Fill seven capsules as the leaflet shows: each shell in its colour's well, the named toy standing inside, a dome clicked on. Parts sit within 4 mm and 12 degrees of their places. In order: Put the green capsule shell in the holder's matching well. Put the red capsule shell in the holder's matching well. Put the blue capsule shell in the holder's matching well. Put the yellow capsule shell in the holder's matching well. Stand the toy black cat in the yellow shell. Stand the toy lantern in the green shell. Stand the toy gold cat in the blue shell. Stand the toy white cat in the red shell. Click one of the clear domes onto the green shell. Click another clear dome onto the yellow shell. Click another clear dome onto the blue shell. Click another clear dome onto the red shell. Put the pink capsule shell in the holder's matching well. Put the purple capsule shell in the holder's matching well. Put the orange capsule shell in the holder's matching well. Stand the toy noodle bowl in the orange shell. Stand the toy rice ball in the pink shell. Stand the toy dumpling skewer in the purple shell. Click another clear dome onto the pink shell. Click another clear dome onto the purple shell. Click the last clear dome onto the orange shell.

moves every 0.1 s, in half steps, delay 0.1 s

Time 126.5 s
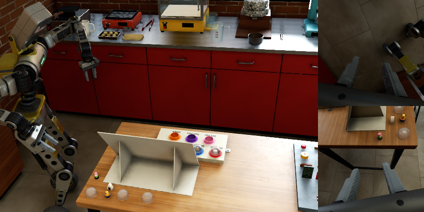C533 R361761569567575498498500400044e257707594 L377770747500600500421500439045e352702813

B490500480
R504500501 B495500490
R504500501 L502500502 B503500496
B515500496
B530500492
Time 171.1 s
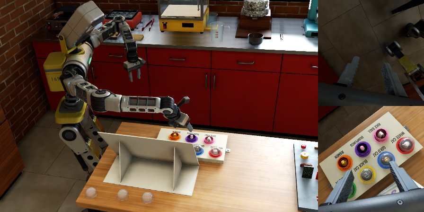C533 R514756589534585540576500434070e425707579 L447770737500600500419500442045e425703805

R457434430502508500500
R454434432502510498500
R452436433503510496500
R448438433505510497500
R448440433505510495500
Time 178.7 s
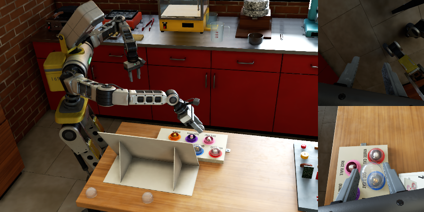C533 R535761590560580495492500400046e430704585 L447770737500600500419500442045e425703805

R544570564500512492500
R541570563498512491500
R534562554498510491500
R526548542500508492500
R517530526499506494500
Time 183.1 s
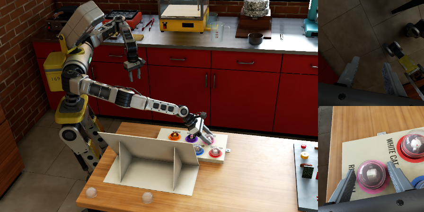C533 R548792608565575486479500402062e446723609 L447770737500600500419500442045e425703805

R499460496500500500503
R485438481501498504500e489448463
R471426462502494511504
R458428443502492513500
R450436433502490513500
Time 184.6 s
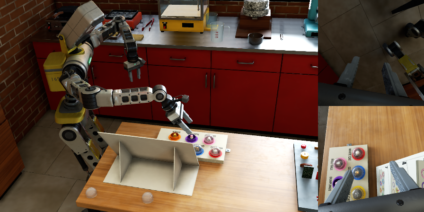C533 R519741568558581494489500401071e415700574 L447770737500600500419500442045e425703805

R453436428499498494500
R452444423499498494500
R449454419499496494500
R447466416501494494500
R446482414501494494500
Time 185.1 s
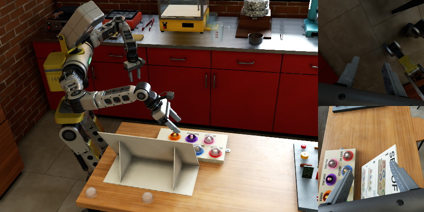C533 R505725548563578494491500400071e403700568 L447770737500600500419500442045e425703805

R444498413499494494500
R441520417499492496500
R442540423498492498500
R445560436498492498500
R448576453500494498500
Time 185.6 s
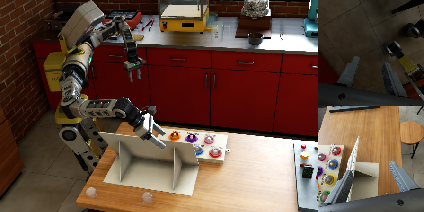C533 R490727525566575499498500400071e396704565 L447770737500600500419500442045e425703805

R453590470500496498500
R458596486
R462600497
R466602506500498500500
R471604511
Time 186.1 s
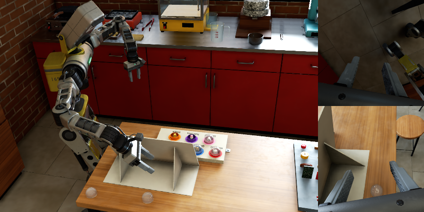C533 R477751518568574501502500400071e385712563 L447770737500600500419500442045e425703805

R475604511
R481604513500498502500
R485602513500496502500
R490582508
R495558505500498500500
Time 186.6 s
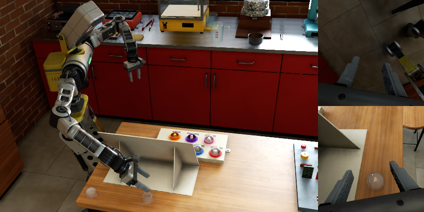C533 R471782521567574503504500400071e383714563 L447770737500600500419500442045e425703805

R498530502
hold
R500500500
hold
R500502500
R500520500
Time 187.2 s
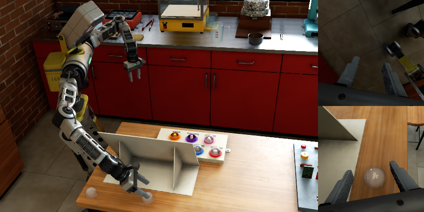C533 R470787522567574503505500400071e385715563 L447770737500600500419500442045e425703805

R500538500502500502500
R502544500
R500540500500500500495
R498530500
R500518500
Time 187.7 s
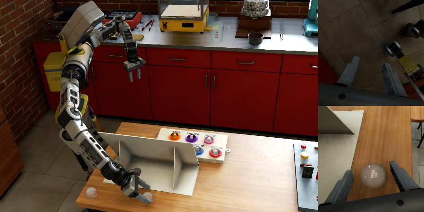C533 R470796522566575504505501400066e391717564 L447770737500600500419500442045e425703805

R502508500
R500502500
hold
hold
hold
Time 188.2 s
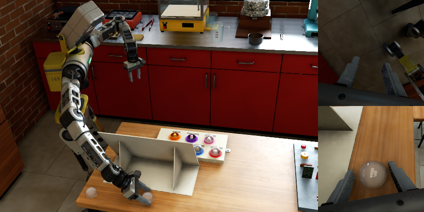C533 R470798522567575504505500400066e393718565 L447770737500600500419500442045e425703805

R500500500500500500474
hold
hold
hold
R500490498
R500472498
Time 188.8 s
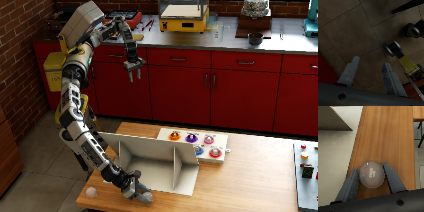C533 R470798522567575504505500400046e393718565 L447770737500600500419500442045e425703805

R502444498
R503416496500498500490
R505400493
R510396490500500502500
R514398493500504502500
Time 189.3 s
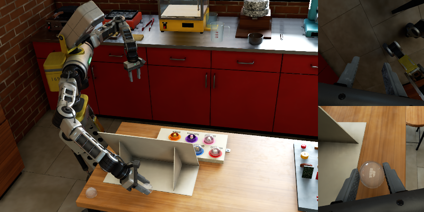C533 R471781521567574504506500400045e384714563 L447770737500600500419500442045e425703805

R518398493499506504500
R521398496501508504500
R524402501501510504500
R527406507499510504500
R530406514499512506500
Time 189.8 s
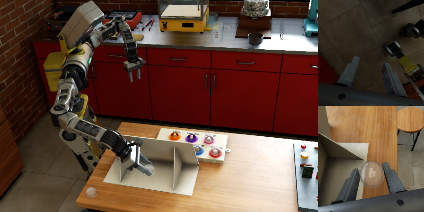C533 R476753519564577500500501400045e384712563 L447770737500600500419500442045e425703805

R534408523501512506500
R537412532500514508500
R540422545500514510500e542464512
R543436563500514510500e541464510
R544456578502512511500
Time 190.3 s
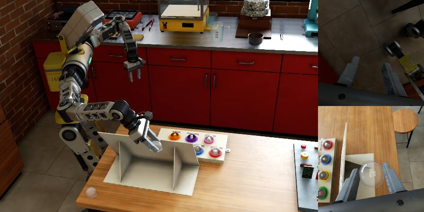C533 R485729527558581493488501401045e394706565 L447770737500600500419500442045e425703805

R546486587502512513500
R547508591502510511500
R547526591502508509500
R546536587503508507500
R547544583503508505500
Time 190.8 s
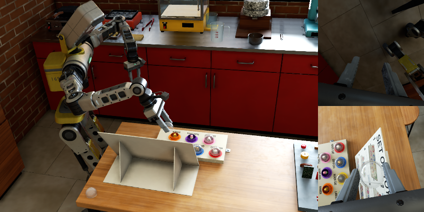C533 R499727552548587488476500403045e406701569 L447770737500600500419500442045e425703805

R547550581502508502500
R548556579502508502500
R546558576502506502500
R542560576500506500500
R541564573500508498500
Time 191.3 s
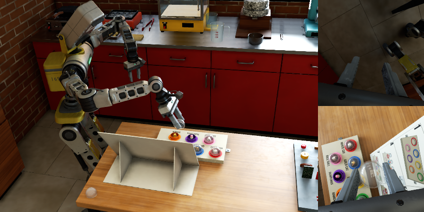C533 R511740572545588486470500405045e415702574 L447770737500600500419500442045e425703805

R539566573499508496500e540508526
R535568572499508494500e541506529
R531570571497506493500e541512530
R527572571496506491500e539524530
R523572570496508489500e533528529
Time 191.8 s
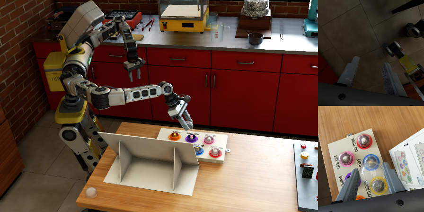C533 R521758592547586481463500407045e427705581 L447770737500600500419500442045e425703805

R519574569495508485500e533526531
R513574568493508482500e534530533
R506566560493506482500
R501552545494506487500
R499532528496504491500
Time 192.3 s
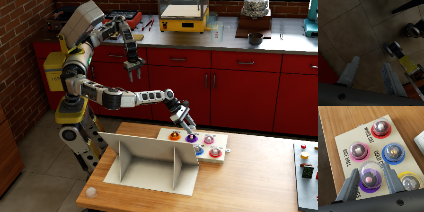C533 R526778610557578473456500410045e436713590 L447770737500600500419500442045e425703805

R500514512
R500502502500500498500
hold
hold
R500514498
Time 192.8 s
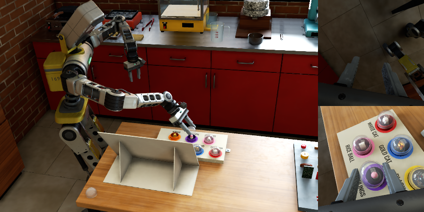C533 R525782614560575470455501411045e437715592 L447770737500600500419500442045e425703805

R501528496498500500500
R500534498
R500530500
R500522500
R500516500
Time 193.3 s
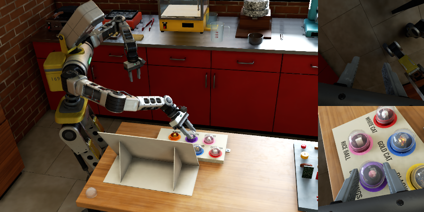C533 R526788613560574470455500411047e438719593 L447770737500600500419500442045e425703805

R500522500
R500528500
R496526499
R496524499
R496514499
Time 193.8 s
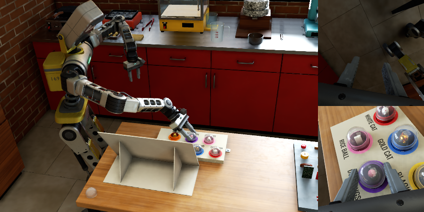C533 R526791613561573469455500411049e438721594 L447770737500600500419500442045e425703805

R498504500
R498502500
hold
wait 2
R498500500500500502513
hold
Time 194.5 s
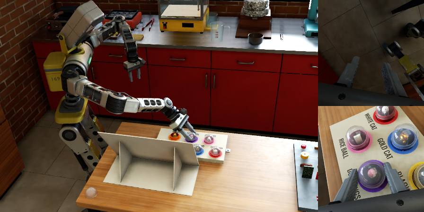C533 R526791613560574470455500411049e438720594 L447770737500600500419500442045e425703805

hold
hold
hold
hold
hold
hold
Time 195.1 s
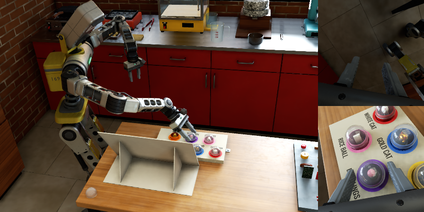C533 R525791613559575470455500411062e438720594 L447770737500600500419500442045e425703805

R502490498
R502470498e499478496
R496448487502502502503
R490430467506506509500
R482424447509508516503
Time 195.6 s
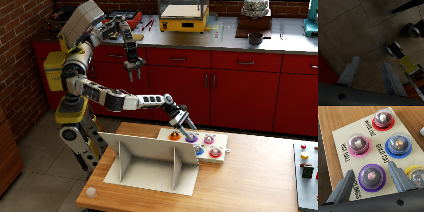C533 R525783611558576470454500411065e437716592 L447770737500600500419500442045e425702805

R474424436510508520500
R469430431510510520500
R465430430511510518500
R461430431511508518500
R456428432511508516500
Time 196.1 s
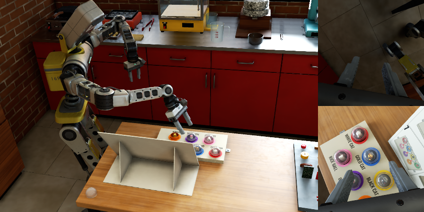C533 R515761591540588475446500416068e426705581 L447770737500600500419500442045e425702805

R454430436509508514500
R449430437507506514500
R447430439508506512500
R445432440508506512500
R443434440506504511500
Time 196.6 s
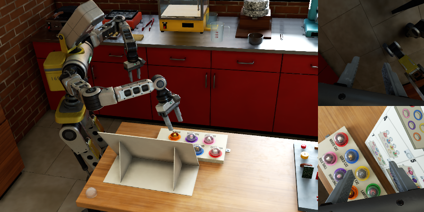C533 R503743576529594480442500419068e418701575 L447770737500600500419500442045e425702805

R439438437506504509500
R436444434506504509500
R434450432506502509500
R435456428506502509500
R433466426506502509500
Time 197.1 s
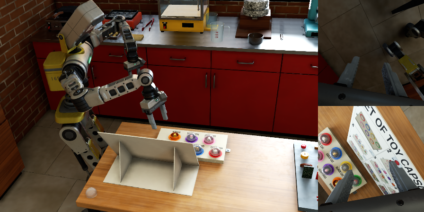C533 R485728558520597486440501420068e408699570 L447770737500600500419500442045e425702805

R432480421506502511500
R433492417506500511500
R434506420506498509500
R432522421506498509500
R433538428506496511500
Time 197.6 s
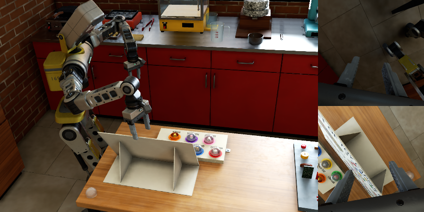C533 R467725537511599492440501420068e401699567 L447770737500600500419500442045e425702805

R433554436506494513500
R434566450508494512500
R436576463508492512500
R437584477506492511500
R439588490504490509500
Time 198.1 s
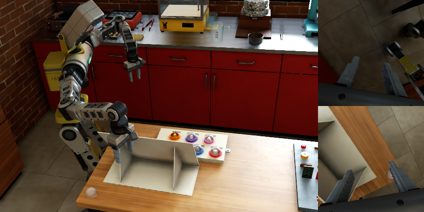C533 R447745523499600500446500416068e391707564 L447770737500600500419500442045e425702805

R441590501505490507500
R440588506505492507500e440532494
R438584512503492505500e435536497 Le500504502
R435582518502494502500e428536502
R430578523502494500500e421538509
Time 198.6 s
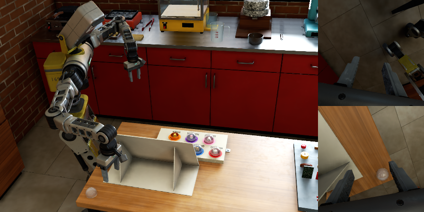C533 R432766524494600503452500412068e378714563 L447770737500600500419500442045e425703805

R424572524500496498500e416534514
R424566526499498496500e412534521
R419560527497498493500
R426548524497498493500
R439532519497500493500
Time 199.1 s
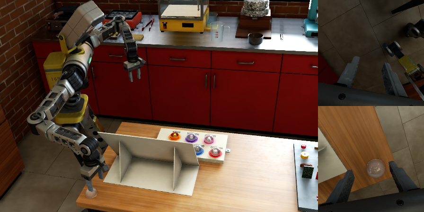C533 R411785531497600501455500411068e354723568 L447770737500600500419500442045e425703805

R463518513497502495500
R483508505
hold
hold
hold
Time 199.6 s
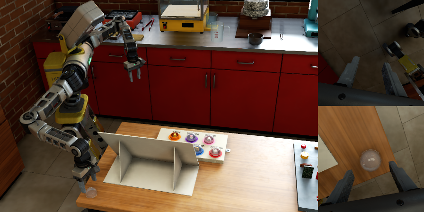C533 R404788533500600500454500411068e344725573 L447770737500600500419500442045e425703805

R502520500e504512501
R502538500
R502544498
R502538498500500498497
R500528500
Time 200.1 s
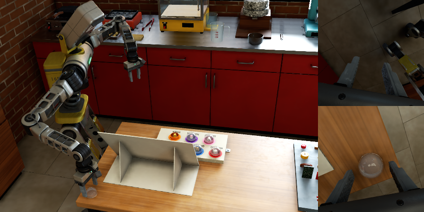C533 R404796533500600500454500411068e345727572 L447770737500600500419500442045e425703805

R500518500
R500510500
hold
hold
R500500500500500500475
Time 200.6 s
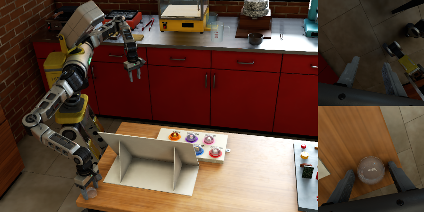C533 R404800533500600500454500411065e346728572 L447770737500600500419500442045e425703805

hold
hold
hold
R500496500
R500480500
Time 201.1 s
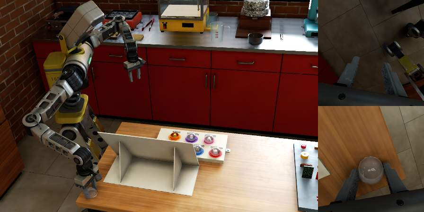C533 R404800533500600500454500411047e346728572 L447770737500600500419500442045e425703805

R502460498500500502500e498496500
R522440492503498505490e523490486
R544428482506498509500e554478472
R562426476506496513500e583470463
R568428475505496515500
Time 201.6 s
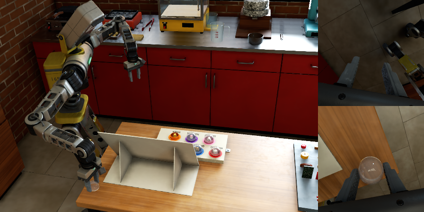C533 R413783530494600503456500410046e356723567 L447770737500600500419500442045e425703805

R569424479506496513500
R567420483506496511500
R562416488502496509500
R556412497501496504500
R552408504502496502500
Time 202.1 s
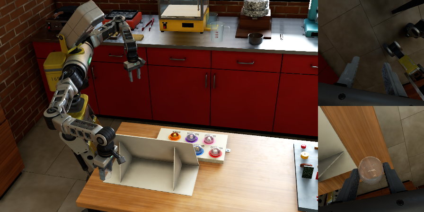C533 R429763526485599507459500409046e376715563 L447770737500600500419500442045e425703805

R549410510
R540426514
R531442516498498500500
R527450516e527472507
R537444521498498498500e527456509
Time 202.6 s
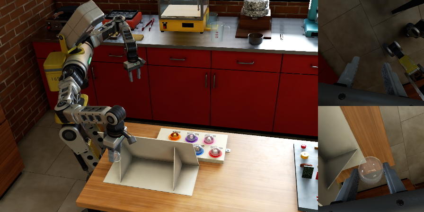C533 R440743529485599507461500408046e390708564 L447770737500600500419500442045e425703805

R548430534499496496500e530442514
R556430548499496496500e531446518
R561440561499498496500e535454519
R566458570499498496500
R568476577499498496500
